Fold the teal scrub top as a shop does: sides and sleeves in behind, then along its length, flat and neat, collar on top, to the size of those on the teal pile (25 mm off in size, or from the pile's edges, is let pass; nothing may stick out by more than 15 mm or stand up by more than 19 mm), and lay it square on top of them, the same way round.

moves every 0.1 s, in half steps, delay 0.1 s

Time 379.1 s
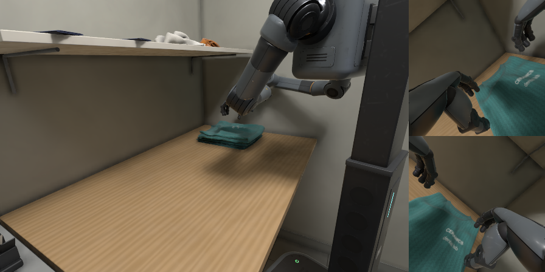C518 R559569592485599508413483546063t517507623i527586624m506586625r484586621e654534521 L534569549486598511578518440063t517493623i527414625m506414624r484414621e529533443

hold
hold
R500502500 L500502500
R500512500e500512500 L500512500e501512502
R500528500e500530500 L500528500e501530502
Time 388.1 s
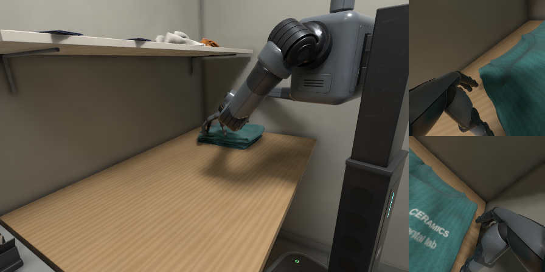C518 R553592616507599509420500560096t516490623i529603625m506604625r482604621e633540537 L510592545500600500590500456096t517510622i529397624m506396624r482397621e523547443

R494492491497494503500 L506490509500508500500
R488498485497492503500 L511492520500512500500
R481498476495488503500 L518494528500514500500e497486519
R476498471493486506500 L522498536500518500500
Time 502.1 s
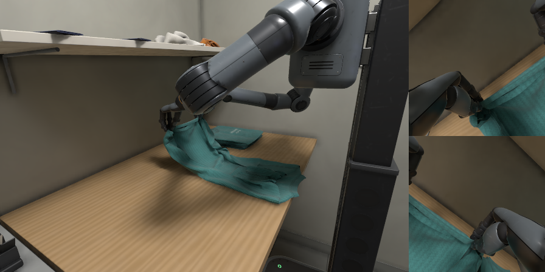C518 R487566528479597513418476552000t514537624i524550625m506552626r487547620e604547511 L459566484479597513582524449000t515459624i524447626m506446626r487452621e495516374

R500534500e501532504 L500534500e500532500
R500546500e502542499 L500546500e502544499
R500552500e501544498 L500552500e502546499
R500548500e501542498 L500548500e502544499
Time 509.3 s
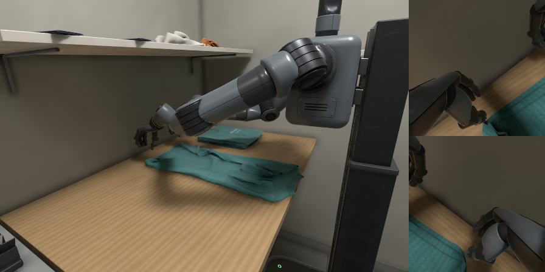C518 R456591545482598511417479552032t517523624i526571625m506571624r485571621e575559519 L428591501482598511583521448032t517477623i526430625m506429624r485429621e490537398

R540462473 L540464473e491484457
R542466470 L542468472e495488456
R544470470 L544470470e497490457
R546474471499500498500 L546472469499500498500
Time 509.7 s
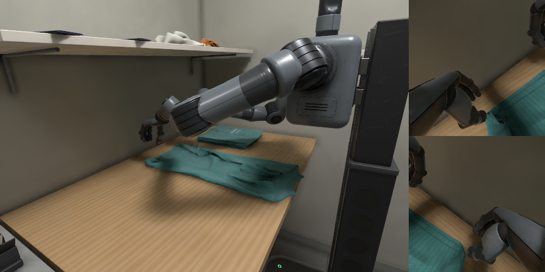C518 R465582539482598511417479552032t517523624i526571625m506571624r485571621e582563519 L437583495482598511583521448032t517477623i526430625m506429624r485429621e489534388

R546476469499500496500 L546476469499500496500
R546478469497500497500 L546480469497500497500
R544482470497500497500 L544482470497500497500
R542486472 L542486472497500497500
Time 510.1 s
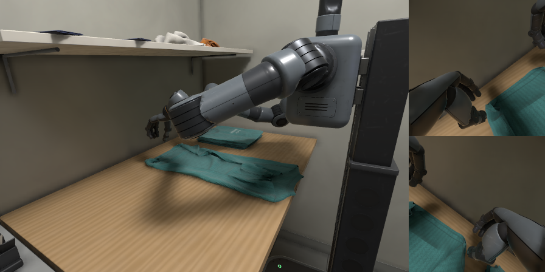C518 R475577533483598510417480552032t517523624i526571625m506571624r485571621e588567518 L447577488483598511583520448032t517477623i526430625m506429624r485429621e489533380

R539490473499500496500 L539490475497500497500
R533492477 L534494479e502490477
R519496487 L519496487
hold
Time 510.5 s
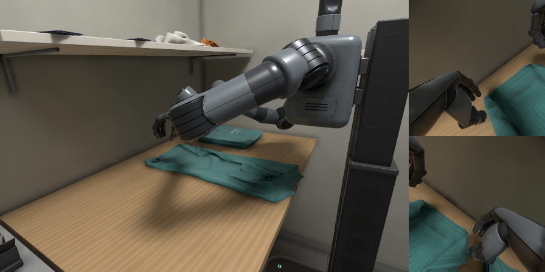C518 R483574527485598509416482552032t517523624i526571625m506571624r485571621e593569517 L455575483485598510583518448032t517477623i526430625m506429624r485429621e490532374

hold
L501500502
hold
hold
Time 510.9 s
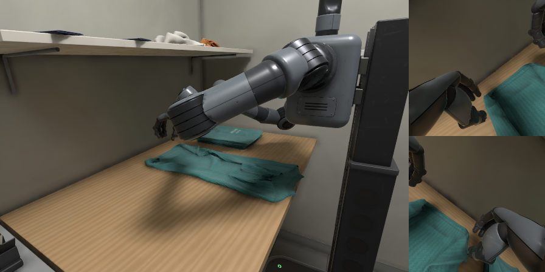C518 R484575527485598509416483552032t517523624i526571625m506571624r485571621e594569517 L456575482485598509584517448032t517477623i526430625m506429624r485429621e490531373

hold
L500498500
hold
hold
hold
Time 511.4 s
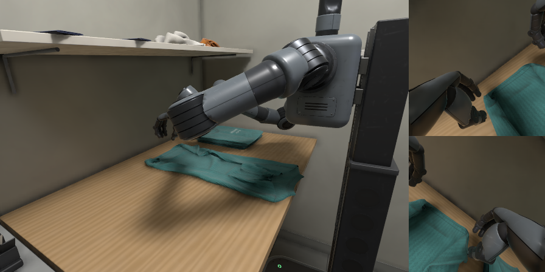C518 R484574527485598509416483552032t517523624i526571625m506571624r485571621e594569517 L456574482485598509583517448032t517477623i526430625m506429624r485429621e490531373

R501502504500492500500t500494500i501505500m500505500r499506500 L496502501499508498500t500506500i501493500m500494500r499494500
R502506508500484500500t500493500i501506500m500506500r499507500 L492504502499518498500
R503508512500480500500 L488506503499522498500
R503510512501480502500 L486508504499524498500r500498500
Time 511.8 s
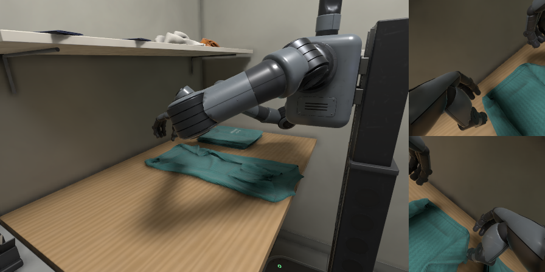C518 R484575528485599508413483545042t517518624i526576625m506576624r485576621e595569518 L455575482487599510579516441042t517482623i526424625m506424624r485424621e490530372

R504510514501478502500i500501500 L485510504499526498500
R504514514498476501500 L485512506498528499500t500501500
R504516515499474502500 L485514506497530497500
R504516515501474502500 L485514506497532497500
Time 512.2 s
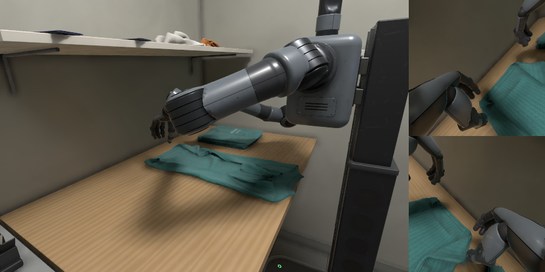C518 R485578530483598505406482530045t517516624i526577625m506577624r485578621e599568522 L452577484490599510565514426044t517483623i526423625m506423624r485423621e489527371

R504518514501474502500 L484514508499532498500
R502520514501472502500 L484516508499532498500
R502520514501472502500 L482518509498532499500
R502520514499472502500 L482518509498534499500
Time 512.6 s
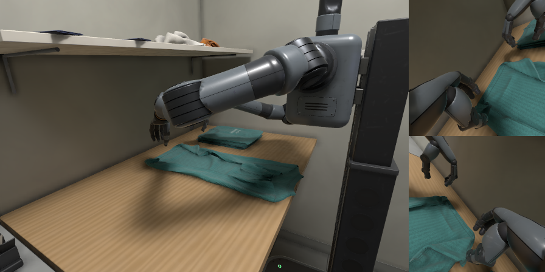C518 R485582533481598502402481510045t517516624i526577625m506577624r485578621e604566526 L449581485495599510546512412045t517484623i526423625m506423624r485423621e488524372

R504524514499472502500 L482520511495534497500
R503524512499472502500 L482522511496534499500
R501524510500474500500 L482522511496532499500
R501524510500474500500 L485522512496532499500e493498545
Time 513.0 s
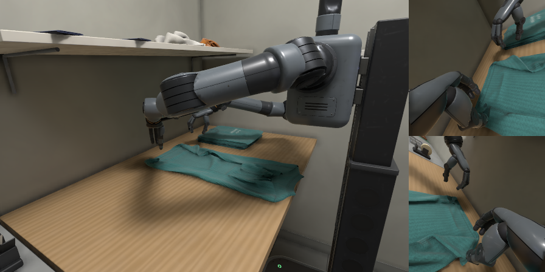C518 R486587536479598497403479489045t517516624i526577625m506577624r485578621e606562532 L445586488498600508522508403045t517484623i526423625m506423624r485423621e485519379

R501526510499474502500 L485522514496534499500e497506550
R501528510499474502500 L486526516496532501500e500518556
R501528510499476502500 L489528520496530501500e505522559
R502528506499478502500 L490528519496530501500
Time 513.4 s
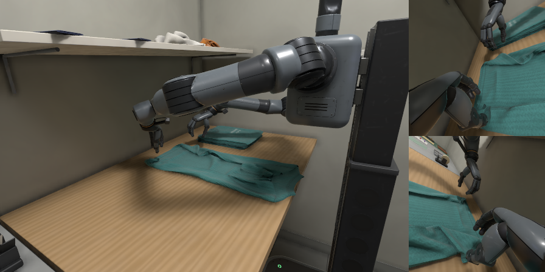C518 R486593538479598493407478471045t517516624i526577625m506577624r485578621e605559536 L442591491500600505498505400045t517484623i526423625m506423624r485423621e484521390

R502528506499478502500 L490526517496530501500
R500526506500480500500 L490524517496528501500
R502528506500482500500 L490524519496524501500
R501526504498482501500 L490522519497522503500
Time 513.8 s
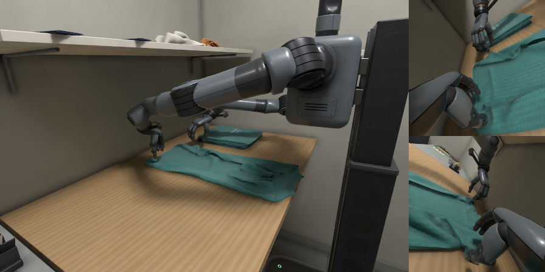C518 R486599539480597490413477457045t517516624i526577625m506577624r485578621e603557537 L440597495501600502477503403045t517484623i526423625m506423624r485423621e487526405

R501520504498486501500 L488516516499518502500
R499516504500488500500 L498514507498512501500
R501512502500492500500 L508510500
R502506499500496500500
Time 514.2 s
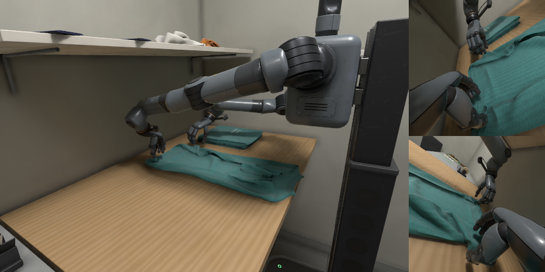C518 R486603541480597487418476448045t517516624i526577625m506577624r485578621e599556537 L439601498501600501465501406045t517484623i526423625m506423624r485423621e495525426

R499500498 L497500495e503502505
hold
hold
hold
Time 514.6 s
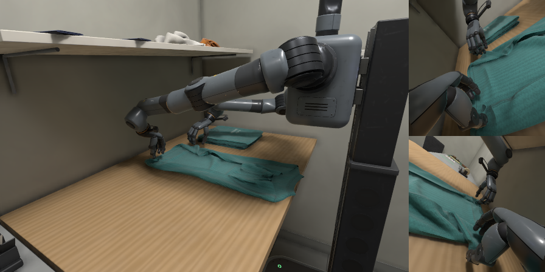C518 R486604540480597487419476447045t517516624i526577625m506577624r485578621e598556537 L439601497500600501466501406045t517484623i526423625m506423624r485423621e495525427

hold
hold
R499498498
hold
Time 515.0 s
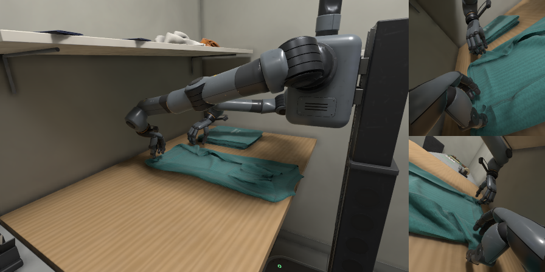C518 R486604540480597487419476447045t517516624i526577625m506577624r485578621e598556537 L439601497500600501466501406045t517484623i526423625m506423624r485423621e495525427

hold
hold
R499498498 L499498498e490508486
Re503506505 Le483518467
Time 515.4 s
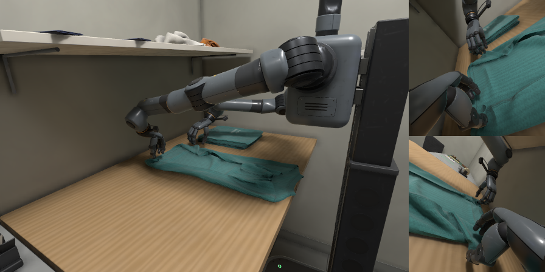C518 R486604540480597486419476447045t517516624i526577625m506577624r485578621e598556537 L439601497500600501466501406045t517484623i526423625m506423624r485423621e495525427

Re504512509 L499498498e482522461
Re504520509 L500498500e483524465
Re504526509 Le481526468
Re504528509 Le484528471
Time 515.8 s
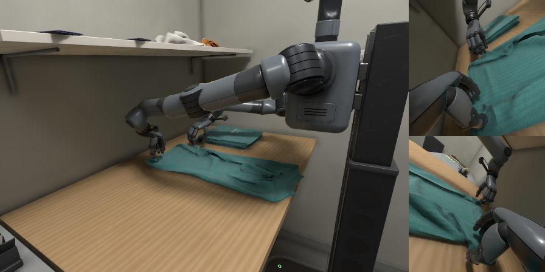C518 R486604540480597487419476447045t517516624i526577625m506577624r485578621e599558538 L439601497500600501466501406045t517484623i526423625m506423624r485423621e492529420

Re504528509 Le486526477
Re502526508 L500500500e490524484
R500500500e502524508 Le493520487
Re502518506 Le496516491
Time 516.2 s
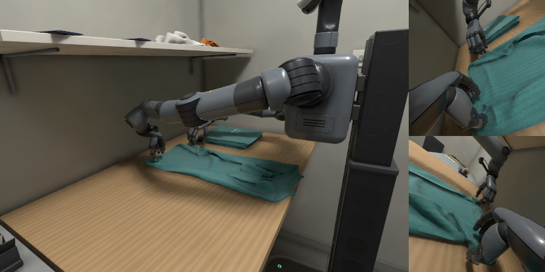C518 R486603540480597487419476447045t517516624i526577625m506577624r485578621e599564540 L439601497500600501466501406045t517484623i526423625m506423624r485423621e489535415

hold
hold
hold
R502502499 L502502499
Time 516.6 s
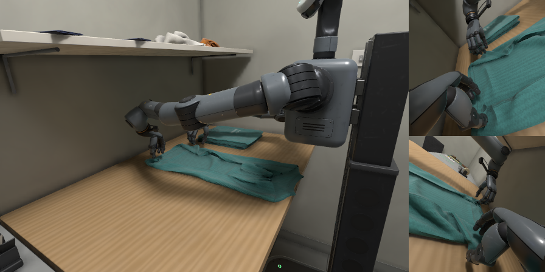C518 R486603540480597487419476447045t517516624i526577625m506577624r485578621e599567541 L438600497500600501466501406045t517484623i526423625m506423624r485423621e488537413

hold
hold
R500502500 L500504500498494501500
R500504500 L502508499498486501500
